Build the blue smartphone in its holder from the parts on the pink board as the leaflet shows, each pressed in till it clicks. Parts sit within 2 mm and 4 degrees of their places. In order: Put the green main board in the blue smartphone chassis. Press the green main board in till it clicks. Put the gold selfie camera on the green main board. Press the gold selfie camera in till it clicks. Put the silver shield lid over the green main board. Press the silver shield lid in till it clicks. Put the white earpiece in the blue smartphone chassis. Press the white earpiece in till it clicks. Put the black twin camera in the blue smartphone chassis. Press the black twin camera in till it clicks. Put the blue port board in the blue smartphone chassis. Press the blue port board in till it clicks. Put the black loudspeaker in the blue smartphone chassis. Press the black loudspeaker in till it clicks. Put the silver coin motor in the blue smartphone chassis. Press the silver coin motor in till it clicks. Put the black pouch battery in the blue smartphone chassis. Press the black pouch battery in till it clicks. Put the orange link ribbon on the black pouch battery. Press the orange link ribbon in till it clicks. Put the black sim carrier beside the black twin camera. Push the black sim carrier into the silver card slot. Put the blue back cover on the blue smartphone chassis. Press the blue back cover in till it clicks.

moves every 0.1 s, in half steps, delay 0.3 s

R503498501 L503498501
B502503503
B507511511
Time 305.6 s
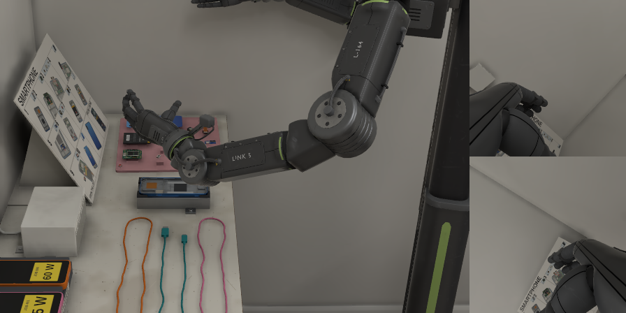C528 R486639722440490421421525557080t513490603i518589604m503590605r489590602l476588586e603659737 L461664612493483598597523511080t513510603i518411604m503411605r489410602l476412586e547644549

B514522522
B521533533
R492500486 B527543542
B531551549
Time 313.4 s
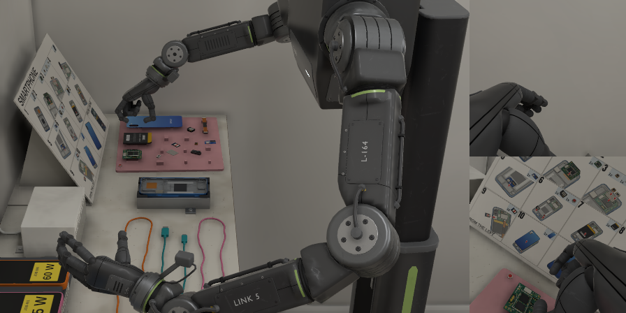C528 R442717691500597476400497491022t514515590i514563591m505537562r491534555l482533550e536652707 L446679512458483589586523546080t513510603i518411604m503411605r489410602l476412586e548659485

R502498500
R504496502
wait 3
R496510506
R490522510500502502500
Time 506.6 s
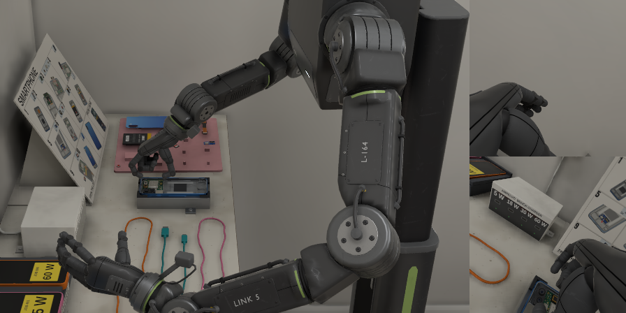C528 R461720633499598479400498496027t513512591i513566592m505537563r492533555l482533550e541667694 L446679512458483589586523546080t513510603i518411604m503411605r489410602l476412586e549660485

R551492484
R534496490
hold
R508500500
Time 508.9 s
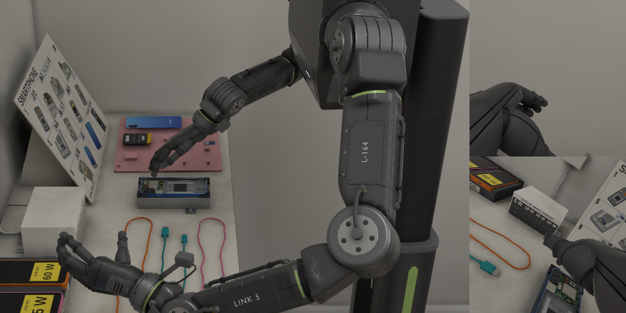C528 R473717630499598478400498495000t539564574i513563608m504549591r488557595l477564587e550665694 L446679512458483589586522546080t513510603i518411604m503411605r489410602l476412586e548660485

Ri500496499m500499495r500500494l503500495
R500498502t498498499r500500498l502501497
R488500511502500500500t499499500m500500497
R473502519506500500500t499499500
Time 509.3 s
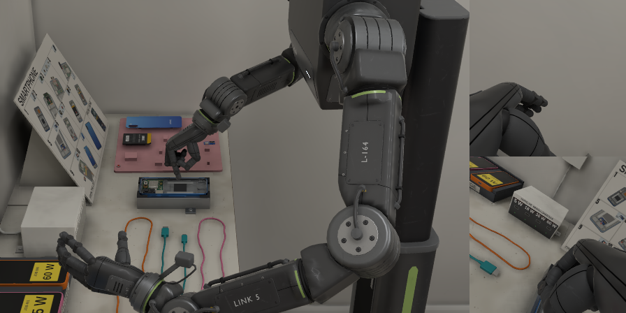C528 R473717630499598478400498495000t519539568i514542605m505536565r491534557l480532553e550665694 L446679512458483589586522546080t513510603i518411604m503411605r489410602l476412586e548660485

R451502532510502500500l500500499
R438502539514502499500
R430510543516502499500
R430518543514502499500e440502501
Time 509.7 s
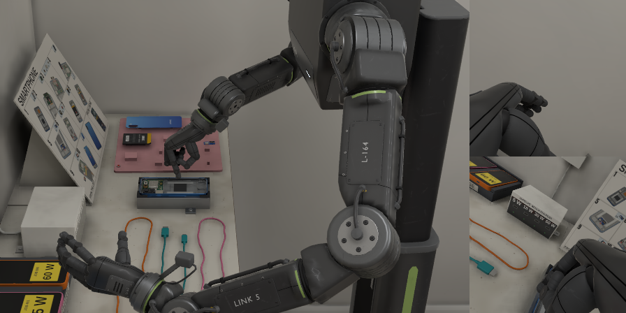C528 R470717632500598481400499496000t518537568i514541605m505537563r491534556l482533550e547666694 L446679512458483589586523546080t513510603i518411604m503411605r489410602l476412586e548660485

R442530537512500499500
R457538528508500500500
R477542517506500500500
R490536508
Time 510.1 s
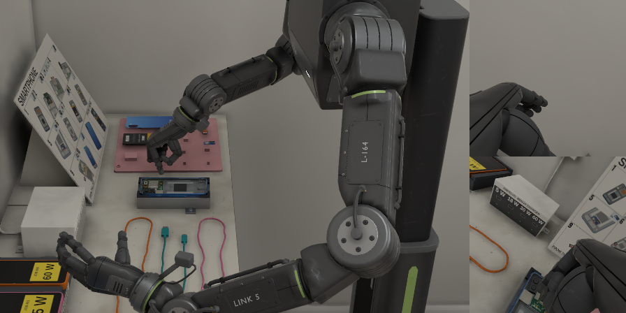C528 R458720639500599489400500497000t518537568i514540605m505537563r491534556l481533550e538666695 L445679512457483589586522546080t513510603i518411604m503411605r489410602l476412586e549660485

R498524502
hold
hold
hold
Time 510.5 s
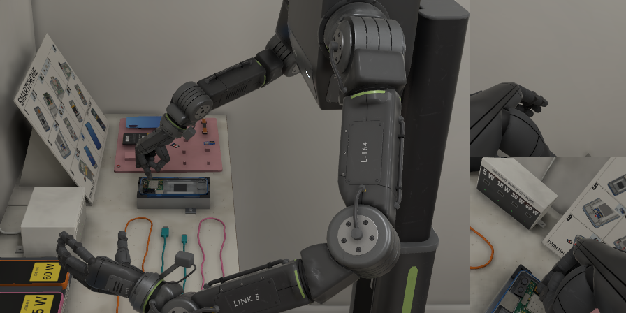C528 R455726641501600491400500496000t518537568i514540605m505537563r491534556l481533550e536668693 L446679512458483589586522546080t513510603i518411604m503411605r489410602l476412586e549660485

hold
R504506500
R506512500
R506514500
R504512500
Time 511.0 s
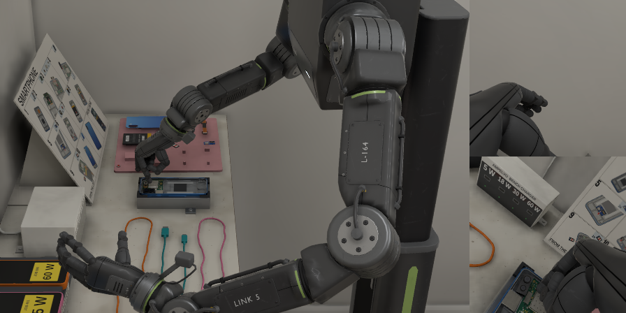C528 R455727641500600491400500497000t518537568i514540605m505537563r491534556l481533550e536668692 L446679512458483589586523546080t513510603i518411604m503411605r489410602l476412586e549660485

R502508498
R502506498
R502502496
R502500496
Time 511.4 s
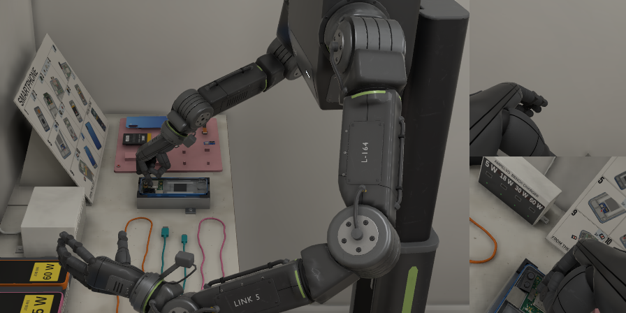C528 R456729641500600491400500497000t518537568i514540605m505537563r491534556l481533550e537669692 L446679512458483589586523546080t513510603i518411604m503411605r489410602l476412586e549660485

R502500496
R502500496
R502500496
hold
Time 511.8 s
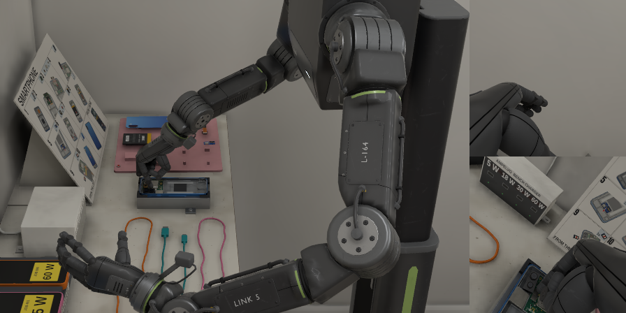C528 R456730640500600491400500497000t518537568i514540605m505537563r491534556l481533550e537669691 L446679512458483589586523546080t513510603i518411604m503411605r489410602l476412586e549660485

hold
hold
R500496502
R500492502
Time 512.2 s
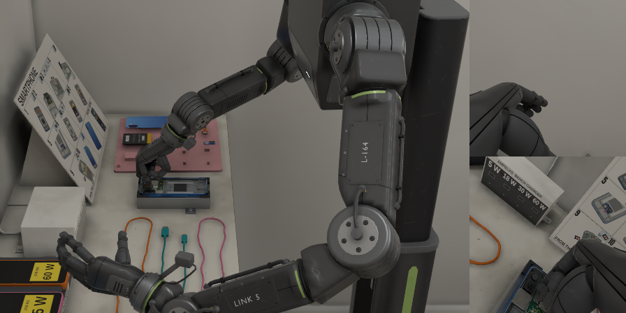C528 R456730639500600491400500497000t518537568i514540605m505537563r491534556l481533550e537669690 L446679512458483589586523546080t513510603i518411604m503411605r489410602l476412586e549660485

R498486502
R498482500
R498482496
R498484494
hold
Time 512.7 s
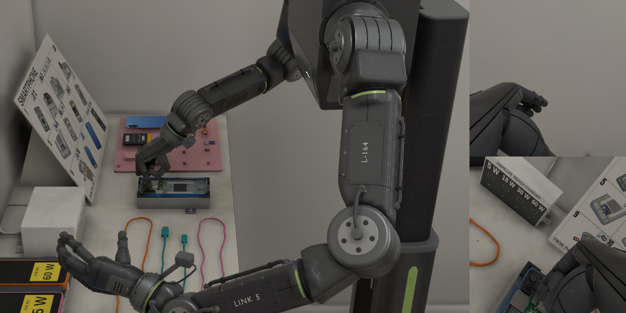C528 R455728640500600492400500497000t518537568i514540605m505537563r491534556l481533550e537669691 L446679512458483589586523546080t513510603i518411604m503411605r489410602l476412586e549660485

hold
R502498500
hold
hold
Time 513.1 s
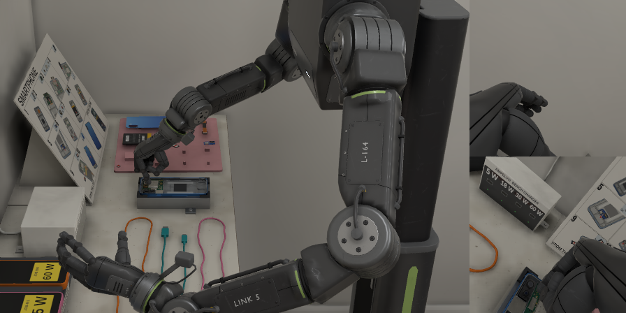C528 R455726639500600491400500497000t518537568i514540605m505537563r491534556l481533550e536669691 L446679512458483589586523546080t513510603i518411604m503411605r489410602l476412586e549660485

R502504492
R503510486
R503516486
R502518490
R502518496
R502518500
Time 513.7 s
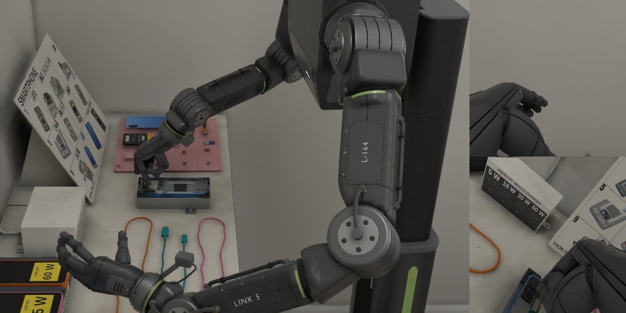C528 R455728637500600491400500497000t518537568i514540605m505537563r491534556l481533550e536670689 L446679512458483589586522546080t513510603i518411604m503411605r489410602l476412586e549660485

R504518502
R504520502
hold
R506516500i500503501
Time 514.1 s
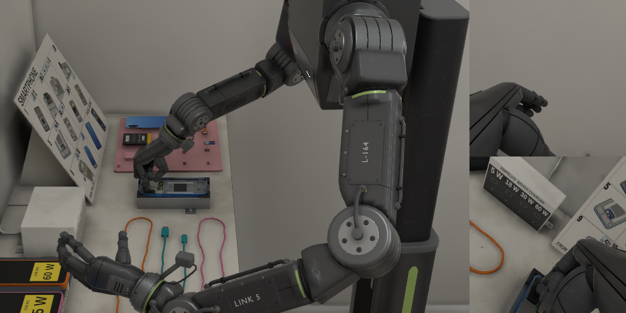C528 R455729637500600491400499497000t518537568i515539604m505537563r491534556l481533550e536671688 L446679512458483589586523546080t513510603i518411604m503411605r489410602l476412586e548660485

R506506500
R506494500
R504484500i499503501
R504476500i499503501
R502478502i500501500
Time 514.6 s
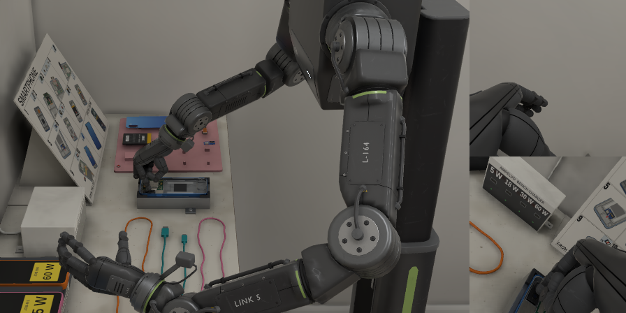C528 R455729637500600491400499497000t518537568i515539604m505537563r491534556l481533550e536671688 L446679512458483589586523546080t513510603i518411604m503411605r489410602l476412586e548660485

hold
R502494502i500499500
Ri500499500
hold
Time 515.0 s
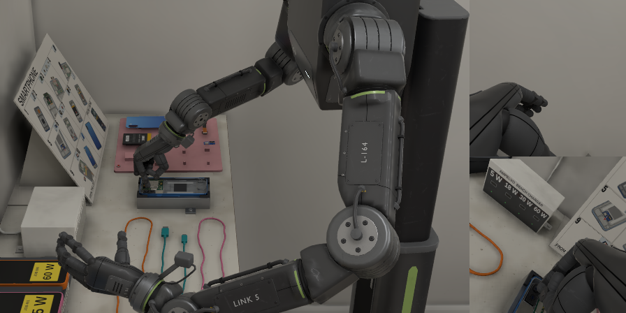C528 R455726636500600491400500497000t518537568i514541605m505537563r491534556l481533550e536670689 L446679512458483589586522546080t513510603i518411604m503411605r489410602l476412586e549660485

hold
Rt500500502i500503501
Rt499498514i498515503
Rt497484532i498532503
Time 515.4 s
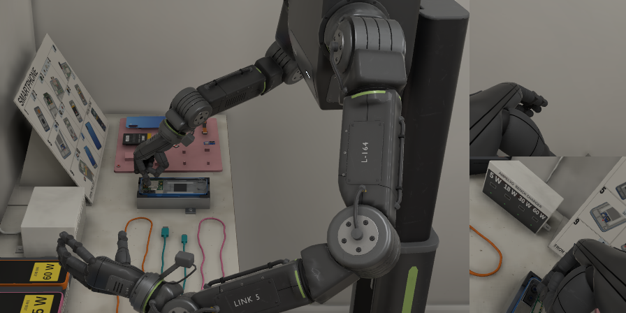C528 R455726637500600491400500497000t518537568i515540605m505537563r491534556l481533550e536670689 L446679512458483589586522546080t513510603i518411604m503411605r489410602l476412586e549660485

Rt496465533i499541499
Rt496457519i500535496l501500500
Rt498470505
Rt499484499
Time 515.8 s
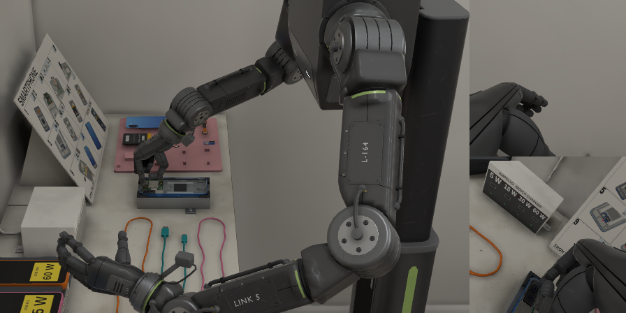C528 R455726637500600491400500497017t515522599i513568608m505537563r491534556l481533550e536670689 L446679512458483589586523546080t513510603i518411604m503411605r489410602l476412586e549660485

Rt500493499
Rt500497499
hold
hold
hold
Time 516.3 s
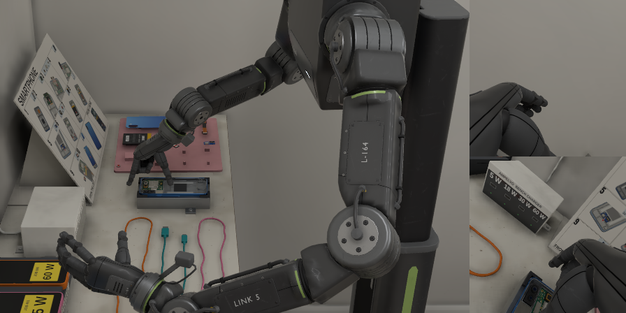C528 R455726637500600491400500497058t513490603i513585605m505537563r491534556l482533550e536670689 L446679512458483589586523546080t513510603i518411604m503411605r489410602l476412586e549660485

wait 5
Re519516475
Re540532446
R502500500e556546419
Re559548401
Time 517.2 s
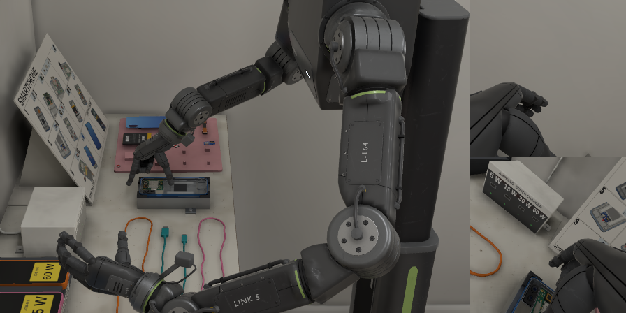C528 R455726637500600491400500496058t513490603i513585605m505537563r491534556l482533550e536671689 L446679512458483589586522546080t513510603i518411604m503411605r489410602l476412586e549660485

Re557544389
R502500502500502500500e550538379
Re539528390
hold
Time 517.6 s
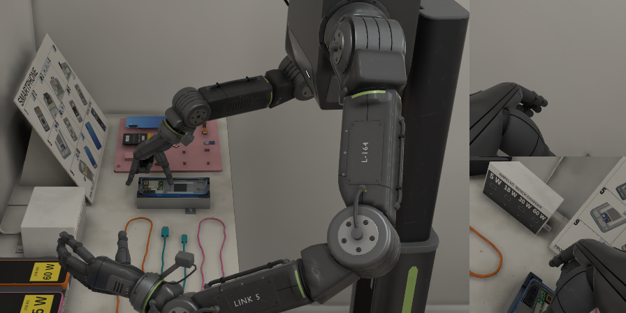C528 R455726636500600491400500496059t513490603i513586605m505537563r491534556l482533550e546678675 L446679512458483589586523546080t513510603i518411604m503411605r489410602l476412586e549660485

hold
hold
hold
hold
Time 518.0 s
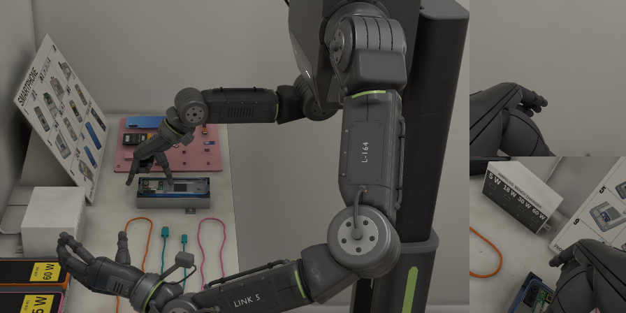C528 R455726636501600491400500497059t513490603i513586605m505537563r491534556l482533550e550681661 L446679511458483589586522546080t513510603i518411604m503411605r489410602l476412586e548659485

hold
hold
hold
hold
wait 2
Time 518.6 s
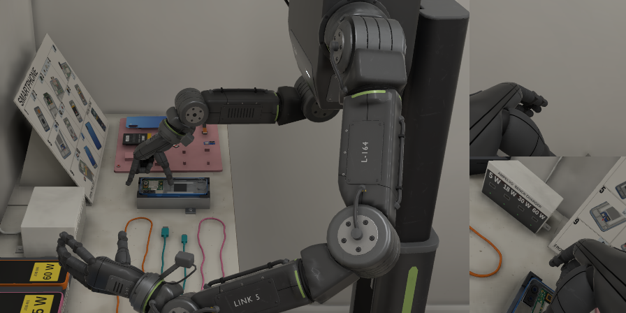C528 R455726636500600491400500497059t513490603i513586605m505537563r491534556l482533550e550681661 L446679512458483589586522546080t513510603i518411604m503411605r489410602l476412586e548660485

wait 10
R509496518
R516494535498498500500t500507501i500497501e514488539
R527496559496498500500t500511498i500492498e525480561
R534498578496496502500t500514493i500488492
R543500600494496500500t500513487i500489488
R548498616494496502500t500511489i500490488
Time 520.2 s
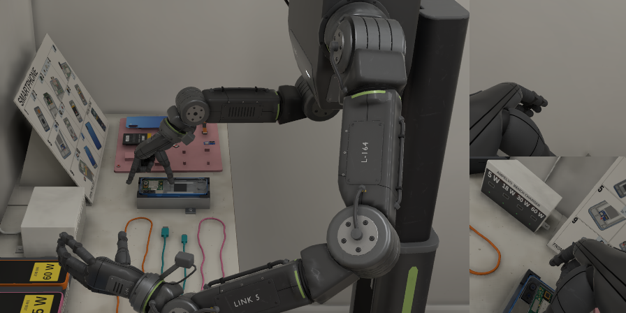C528 R456725639500600491400500497054t513494604i513585605m505537563r491534556l482533550e552680666 L446679511458483589586522546080t513510603i518411604m503411605r489410602l476412586e548659485

R554498632492496500500t500504497i500496498
R559500641492496500500t500502500i500498500m500500498r500500498l500500499
R561500647492494500500t500502499i500500499m501500500r500500499l501500500
R561498649492494502500i500499497m500500501r500500501l501500500
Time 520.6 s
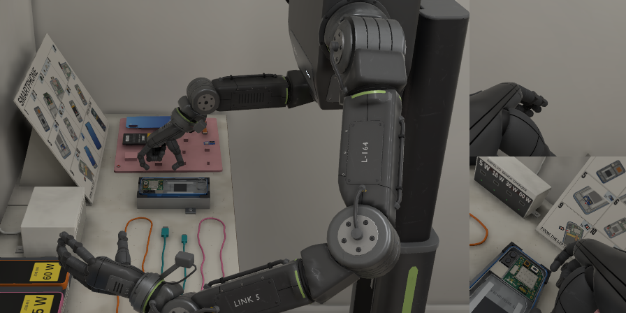C528 R463725655500599488400499495029t513510592i513569593m505537563r491534556l482533550e560672681 L446679512458483589586523546080t513510603i518411604m503411605r489410602l476412586e548660485

R561498649492494502500t500502498i500498498m500500501r500500501l500500501e517382607
R561498647490496500500t500502499i500497499e504384594
R557500641492498500500m500500499r500500499l500500499e503410564
R552500636492498500500m499500500r500500499l501500500e509450530
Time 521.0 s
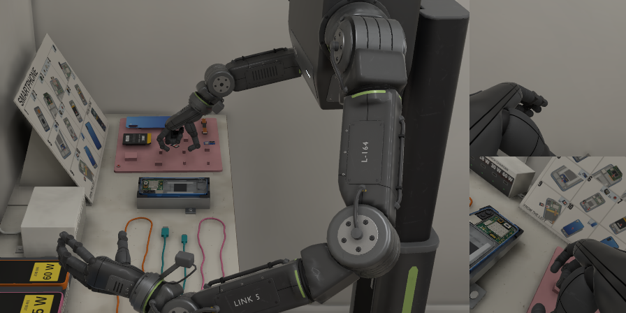C528 R472725678500599483400498491027t513513591i513568592m505536563r492534555l483533550e565655700 L446679512458483589586523545080t513510603i518411604m503411605r489410602l476412586e548660485

R548502622494498500500t500501500i500498500m500500499l500500499
R543508604494496500500t500499500i500499500m500500501r500500501l500500501
R534522579t500499500
R525536555496498502500i500501500
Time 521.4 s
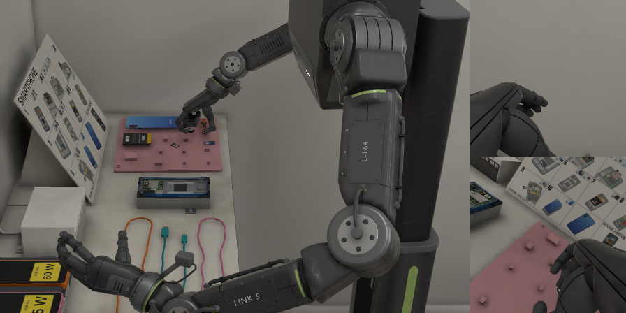C528 R481726701500598478401498489024t513514590i513565591m505536562r492534555l482533550e566644707 L446679512458483589586523545080t513510603i518411604m503411605r489410602l476412586e548660485

R515542529
R507540514
R504528502m500500499
R502514500
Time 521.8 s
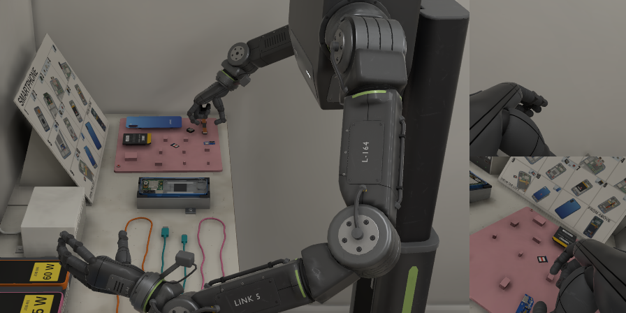C528 R487729714500597476401497488024t513514591i513564591m505536563r492534556l482533551e566650703 L446679512458483589586523546080t513510603i518411604m503411605r489410602l476412586e548660485

hold
hold
hold
R501504488502500498500
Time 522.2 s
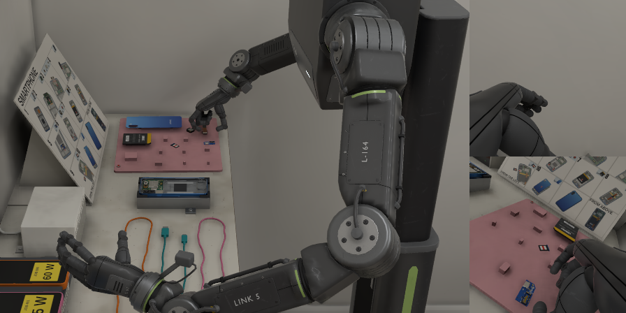C528 R487734715500597475401497488024t513514591i513565591m505537562r492534556l482533551e564652702 L446679512458483589586523546080t513510603i518411604m503411605r489410602l476412586e548660485

R503512480
R505522476
R505530480
R503530486
R502526492500502500500
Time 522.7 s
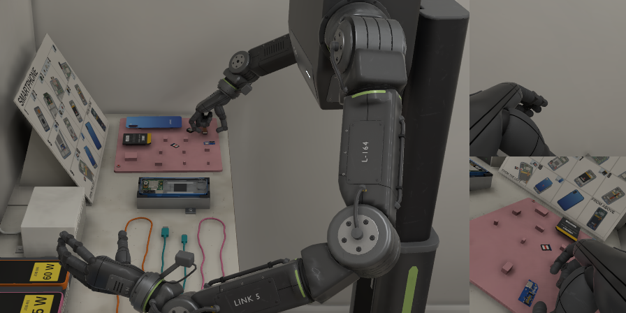C528 R487735713501597476401498488024t513514591i513565591m505536562r492534556l482533551e565653702 L446679512458483589586523546080t513510603i518411604m503411605r489410602l476412586e548660485

hold
hold
R502502500
hold
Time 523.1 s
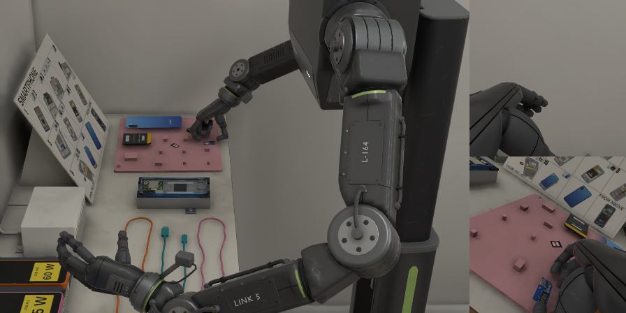C528 R488740711501597476401498488024t513514591i513565591m505536562r492534556l482533551e564656700 L446679512458483589586523546080t513510603i518411604m503411605r489410602l476412586e548660485

hold
hold
hold
Rt500501500
R502502502
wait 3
Rt499502500i500497500
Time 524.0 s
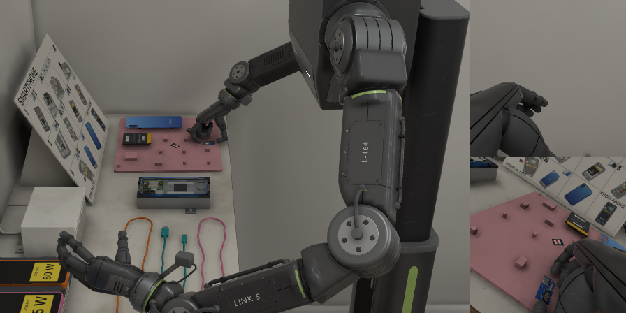C528 R488740711501597476401498489023t514514590i513565591m505536562r492534556l482533551e563656699 L446679512458483589586523546080t513510603i518411604m503411605r489410602l476412586e548660485

R498500500500498500500t500504500i501495500
hold
Ri501495500
Ri500495500
Rt500502500i500495500
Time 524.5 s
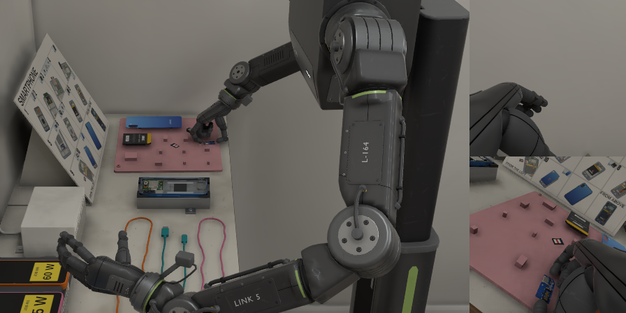C528 R488740712501597476401498488020t514516590i514561591m505536562r492534556l482533551e563656700 L446679512458483589586523546080t513510603i518411604m503411605r489410602l476412586e548660485

Rt500503500i500495500
Rt499500500i500499500l500500499
R502502500t500502500i501498499m500500499r500500498l500500498
R502502500m500500498
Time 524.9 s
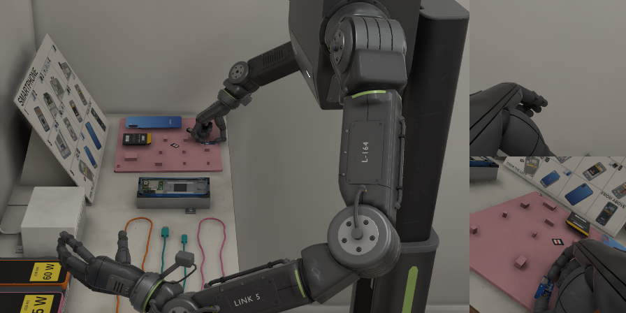C528 R487740712501597476401498488015t514518590i514556592m505536562r492534556l482533550e563656700 L446679512458483589586523546080t513510603i518411604m503411605r489410602l476412586e548660485

R502496500t500503500i501496499m500500497r500500497l501500498
R502484500l501501498
R500468496500498500500e511472518
R500450490500494500500i500496498m500500498r500501498l500501499
R499444478500486500500
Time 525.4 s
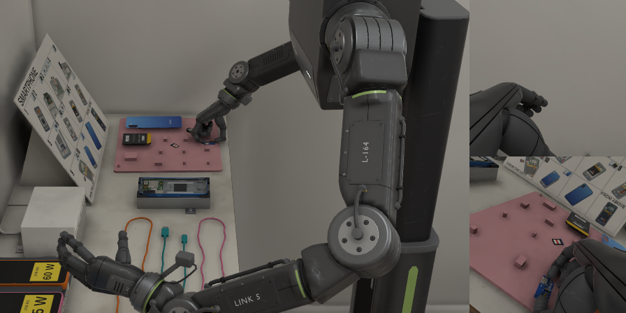C528 R487740712501597476401498488015t514519591i515557592m505536559r492534553l482533548e563656700 L446679512458483589586523546080t513510603i518411604m503411605r489410602l476412586e548660485

R500446464498478500500
R500456450498470500500
R497464440498464500500
R497472436498460500500
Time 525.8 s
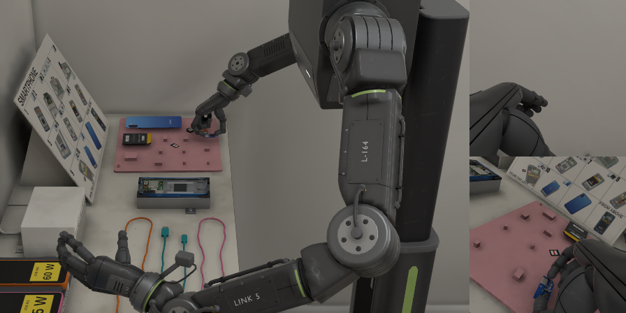C528 R487731708503597477402498480015t514519592i514557592m505537557r492535551l482534547e566649704 L446679512458483589586523546080t513510603i518411604m503411605r489410602l476412586e548660485

R497478434498458500500
R499484432498456500500
R497490432500456500500
R497494432500456500500e469496515
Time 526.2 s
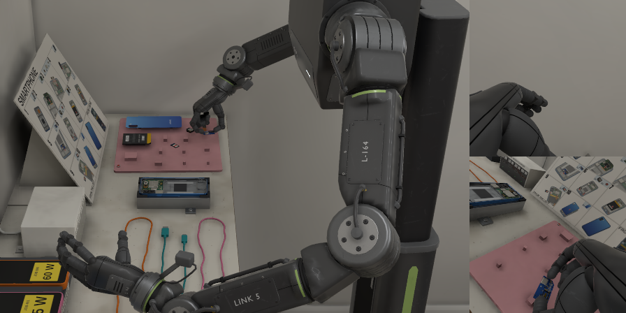C528 R487727699508597477408498462015t514519592i514557592m505536557r492535551l482534547e565646706 L446679512458483589586523546080t513510603i518411604m503411605r489410602l476412586e548660485

R497496434498458500500
R499498434498458500500
R499498432498458500500
R499498432498458500500
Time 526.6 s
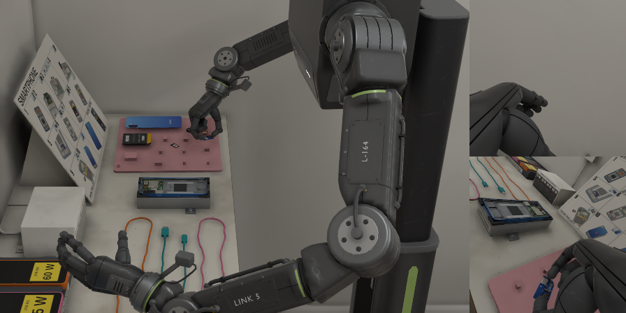C528 R486726688513597480420499440015t514519592i514557592m505536557r492535551l482534547e561646708 L446679512458483589586523546080t513510603i518411604m503411605r489410602l476412586e548660485

R497498432500458500500
R497498432500458500500
R499498432500456500500
R499498432498456500500
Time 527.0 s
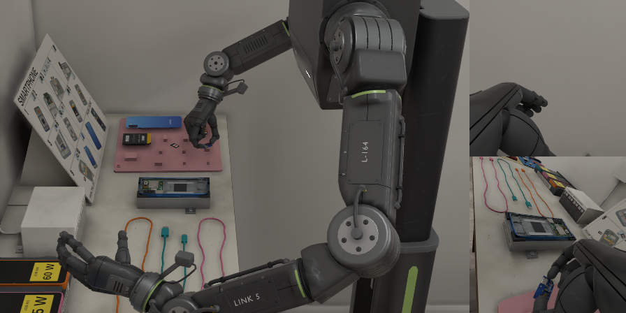C528 R486726677517597483436498423015t514519592i514557592m505536557r492535551l482534547e555647709 L446679512457483589586523546080t513510603i518411604m503411605r489410602l476412586e548660485

R499498434498456500500
R499498434498458500500
R499498432500458500500
R499498432500458500500
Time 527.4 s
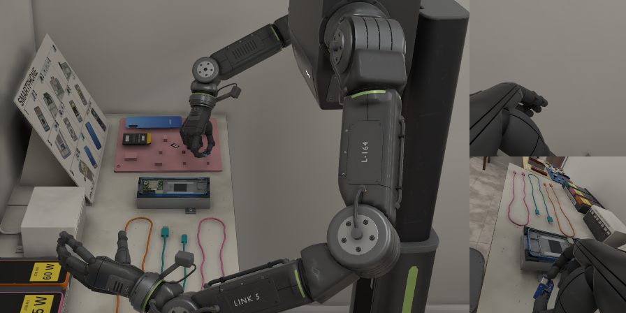C528 R486726665522597488460498409015t514519592i514557592m505536557r492535551l482534547e547650709 L445679512457483589586522546080t513510603i518411604m503411605r489410602l476412586e548660485

R499498432500458500500
R499498436498460500500
R499498442498464500500
R500502448498468500500e457522478
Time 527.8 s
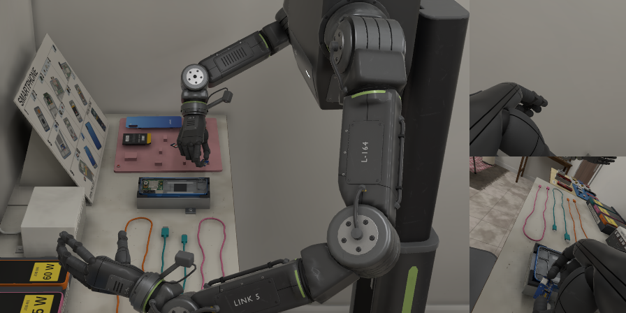C528 R485726655524597493479498402015t514519592i514557592m505536557r492535551l482534547e540654706 L446679512457483589586522546080t513510603i518411604m503411605r489410602l476412586e549660485

R500510456500474500500e455514482
R500520468500480500500e461510486
R501528482500488500500
R502526492
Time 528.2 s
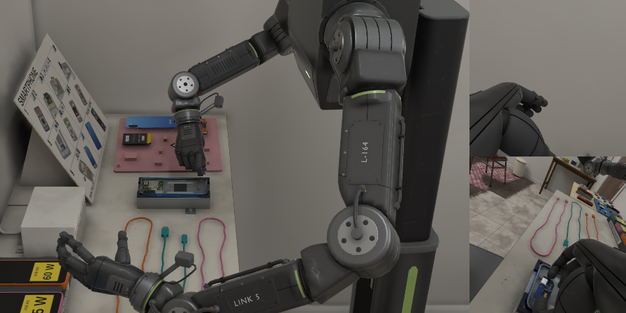C528 R485726646525597498499498400015t514519592i514557592m505536557r492535551l482534547e533658703 L446679512457483589586522546080t513510603i518411604m503411605r489410602l476412586e549660485

R502518498
hold
R502502500
hold
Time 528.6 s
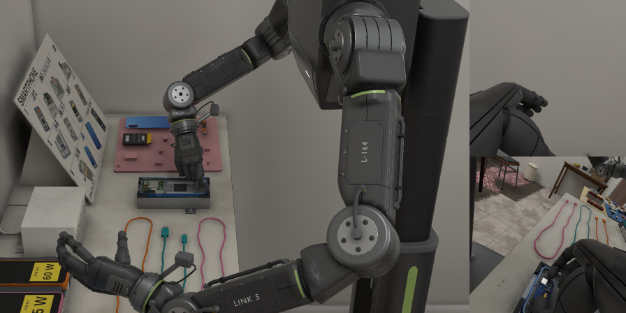C528 R485730644525597499504498400015t514519592i514557592m505536557r492535551l482534547e530660700 L446679512458483589586523546080t513510603i518411604m503411605r489410602l476412586e549660485

hold
R500502502500498498500
R500506502498496496500
R500510502498494494500
R500510502500494494500e482502493
R500506502500496496500e484500497
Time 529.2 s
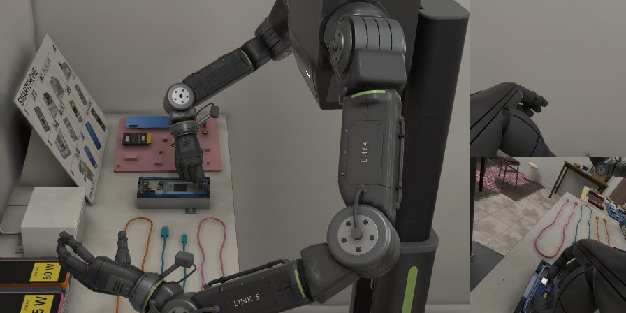C528 R485731644526597499505498400015t514519592i514557592m505536557r492535551l482534547e529660700 L446679512458483589586523546080t513510603i518411604m503411605r489410602l476412586e549660485

Re488496501
hold
hold
hold
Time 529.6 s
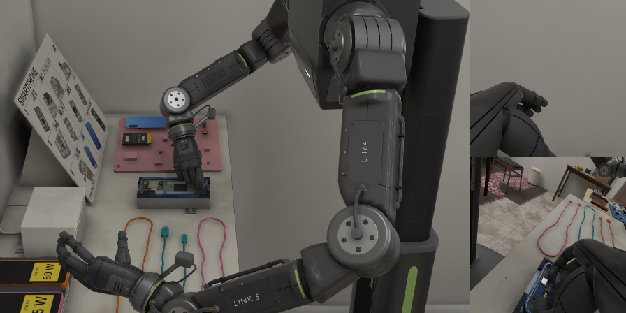C528 R485732644528596499507497400015t514519592i514557592m505536557r492535551l482534547e527661699 L445679512458483589586522546080t513510603i518411604m503411605r489410602l476412586e548660485

R502502502
R502504502
hold
Ri500498499
Rt500501500i500499500
